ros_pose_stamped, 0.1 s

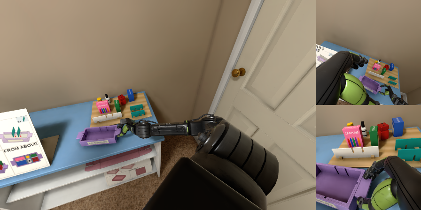R 527 -264 807, 49 51 -71, 72 -69 1, 42, tips 16 16 124, 23 71 125, 6 75 125, -10 43 56, -22 42 51. L 441 82 1375, -12 -77 -62, -99 7 11, 96, tips 15 12 123, 21 -106 124, 4 -106 125, -13 -107 122, -28 -104 102. Base. Head -50 43. Camera 75 -64 1417, 47 -57 -68, -77 -64 0
right_pose: {position: {x: 0.5266, y: -0.2642, z: 0.8068}, orientation: {x: -0.848, y: -0.365, z: -0.354, w: 0.147}}
right_gripper: {position: 0.0416}
right_thumb: {thumb_x: 0.0165, thumb_y: 0.0164, thumb_z: 0.1243}
right_index: {index_x: 0.0233, index_y: 0.0705, index_z: 0.1250}
right_middle: {middle_x: 0.0061, middle_y: 0.0755, middle_z: 0.1253}
right_ring: {ring_x: -0.0098, ring_y: 0.0429, ring_z: 0.0561}
right_little: {little_x: -0.0219, little_y: 0.0422, little_z: 0.0508}
left_pose: {position: {x: 0.4405, y: 0.0822, z: 1.3754}, orientation: {x: 0.631, y: -0.642, z: 0.259, w: 0.350}}
left_gripper: {position: 0.0960}
left_thumb: {thumb_x: 0.0150, thumb_y: 0.0120, thumb_z: 0.1231}
left_index: {index_x: 0.0211, index_y: -0.1056, index_z: 0.1242}
left_middle: {middle_x: 0.0040, middle_y: -0.1062, middle_z: 0.1253}
left_ring: {ring_x: -0.0126, ring_y: -0.1069, ring_z: 0.1215}
left_little: {little_x: -0.0282, little_y: -0.1044, little_z: 0.1022}
base: {forward: 0.0000, left: 0.0000, turn_left: 0.000}
head: {pan: -0.878, tilt: 0.743}

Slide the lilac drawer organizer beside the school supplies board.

right_pose: {position: {x: 0.5302, y: -0.2984, z: 0.8067}, orientation: {x: -0.828, y: -0.409, z: -0.346, w: 0.166}}
right_gripper: {position: 0.0270}
right_thumb: {thumb_x: 0.0172, thumb_y: 0.0364, thumb_z: 0.1204}
right_index: {index_x: 0.0222, index_y: 0.0657, index_z: 0.1241}
right_middle: {middle_x: 0.0061, middle_y: 0.0619, middle_z: 0.1207}
right_ring: {ring_x: -0.0100, ring_y: 0.0423, ring_z: 0.0558}
right_little: {little_x: -0.0216, little_y: 0.0422, little_z: 0.0508}
left_pose: {position: {x: 0.4405, y: 0.0816, z: 1.3757}, orientation: {x: 0.631, y: -0.642, z: 0.259, w: 0.350}}
base: {forward: -0.0001, left: -0.0001, turn_left: 0.000}
